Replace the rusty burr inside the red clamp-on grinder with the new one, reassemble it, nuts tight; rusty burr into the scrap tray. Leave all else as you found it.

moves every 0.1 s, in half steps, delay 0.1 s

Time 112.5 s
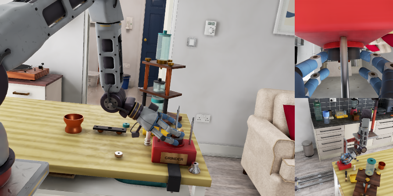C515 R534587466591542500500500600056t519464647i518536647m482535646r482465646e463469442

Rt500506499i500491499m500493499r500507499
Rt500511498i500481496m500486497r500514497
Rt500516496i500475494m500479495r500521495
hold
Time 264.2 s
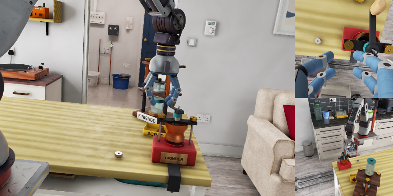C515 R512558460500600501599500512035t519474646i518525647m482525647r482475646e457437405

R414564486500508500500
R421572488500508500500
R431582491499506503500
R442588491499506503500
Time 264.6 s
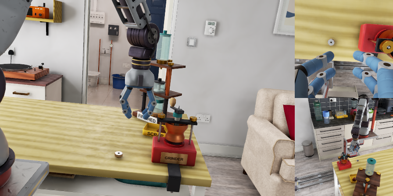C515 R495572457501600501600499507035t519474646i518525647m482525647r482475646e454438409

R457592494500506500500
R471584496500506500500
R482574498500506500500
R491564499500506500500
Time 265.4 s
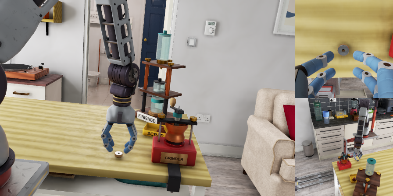C515 R486599455500600500600500499035t519474646i518525647m482525647r482475646e462450424

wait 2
R500500500
hold
R500504500
R498512501
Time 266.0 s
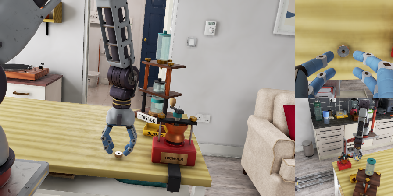C515 R486600455500600500600500499035t519474646i518525647m482525647r482475646e462451424

R497522499
R499526498
R500526500t500502500i500497500m500497500r500502500
R501520502t500505500i500494500m500494500r500506500
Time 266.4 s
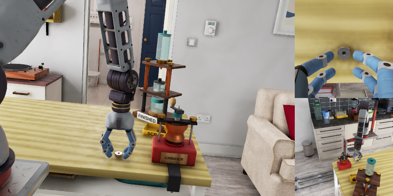C515 R485604455500600500600500499035t519474646i518525647m482525647r482475646e463453426

R500514500t500509500i500491500m500491500r500509500
Rt500510500i500489500m500489500r500511500
Rt500506500i500495500m500495500r500505500
Rt500502499i500493497m500495498r500504498
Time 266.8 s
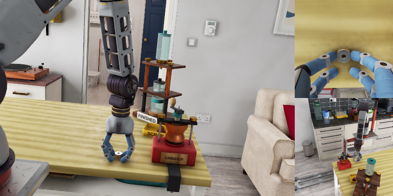C515 R485607455500600500600500499023t519481647i518520648m482516647r482484647e465455428

Rt500506496i500486493m500492495r500508495
Rt500509495i500483492m500489494r500511494
Ri500486494r500509496
Rt499514496i500485495m500493498r500507498
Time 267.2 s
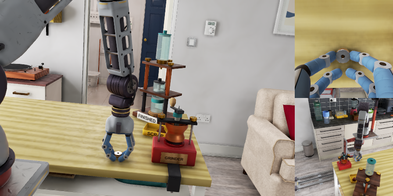C515 R485607455500600500600500499021t519480646i518517646m482509643r482491643e465455428

hold
hold
Rt500512496i500483494
R500496500
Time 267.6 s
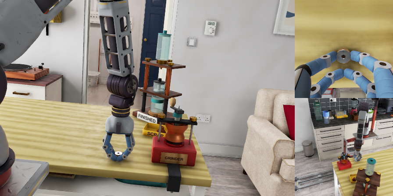C515 R485607455500600500600500499021t518482646i518518646m482506642r482493642e465455428

R500488500
R500472500500498500500
R502452499
R504434501500496500500
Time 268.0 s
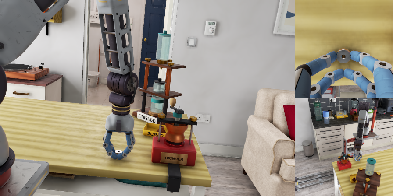C515 R486603455500600500600500500021t518481646i518518646m482506642r482493642e462451425

R511424500500494500500
R518418502500492500500
R525418504500492500500
R532420506498492501500
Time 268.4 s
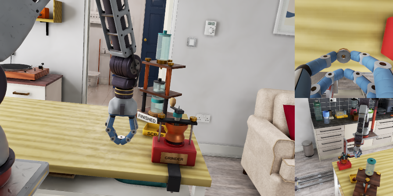C515 R488589455500600500600500504021t518481646i518518646m482506642r482493642e458444417

R540424505498492501500
R549428506500492500500
R556434508500492500500
R563440509500492500500
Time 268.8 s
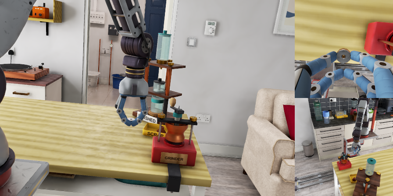C515 R497572457500600500599500511021t518481646i518518646m482506642r482493642e455438408

R567446510500492500500
R569452509500492500500
R572456510498492501500
R576458511500492500500
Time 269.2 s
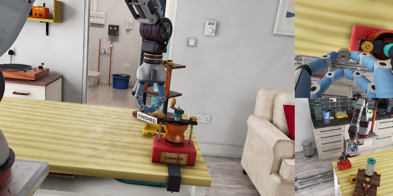C515 R511561459500600500599500516021t518481646i518518646m482506642r482493642e459439406

R576460511499492498500
R571462508499492498500
R561468510500492500500
R551480507500492500500i499483494
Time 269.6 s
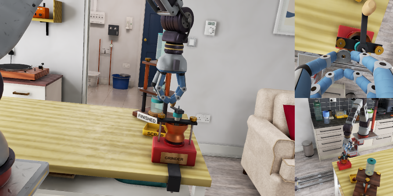C515 R526553461500600500597500522021t518481646i518518646m482506642r482493642e465442407

R541498507500492500500i499483494
R529512504500494500500i499483494
R518524502500494500500i498483494
R507526502i498483494
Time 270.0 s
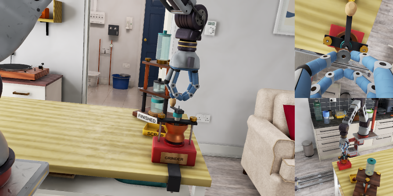C515 R534552462499600500596501527021t518482646i518518646m482506642r482493642e469445408

R503520501499498498500i498483494
Ri498483494
R500502500i498483494
Ri498483494
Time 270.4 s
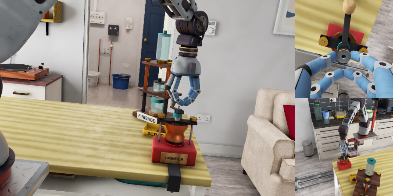C515 R535556462500600500596500529021t518482646i518518646m482506642r482493642e471446409

Ri498483494
Ri498483494
Ri498483494
R498502501i498483494
R498506501i498483494
R500510500i498483494
R500512500i498483494
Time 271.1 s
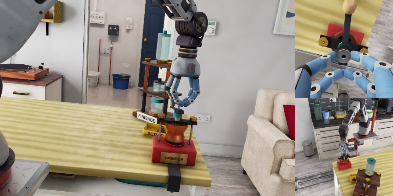C515 R535557462500600500596500529021t518482646i518518646m482506642r482493642e471447410

R500512500i498483494
R500512500i498483494
R500512500i498483494
R500510500i497483494
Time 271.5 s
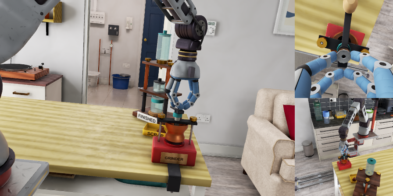C515 R535560462500600500596500529021t518482646i518519647m482506642r482493642e472448410

Ri497482493
R500500500i497482493
Ri497482494
Ri497483494
Ri497482493
Ri497482493
Ri497482493
Ri497482493
R497500499500508500500i497482493
R497500499500520500500i497482493
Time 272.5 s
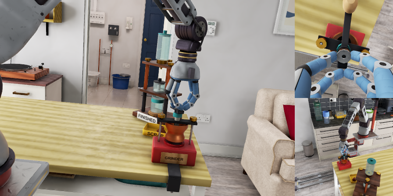C515 R535560462500600500596500528021t518482646i518519647m482506642r482493642e472448410

R495500498500530500500i497482494
R495500498500532500500i497482493
R496500499502530499500i497483494
R496502499500530500500t500510496i497485494m500496498
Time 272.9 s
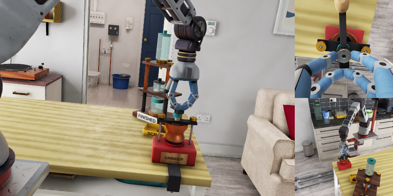C515 R534560462500600500600500508021t518482646i518519647m482506642r482493642e471447410

R496500499500530500500t500504498i499494498m500498499r500502499
R496500499500530500500t500499500i500501500m500501500r500499500
R496500499500520500500
R497500499i500501500m500501500r500499500
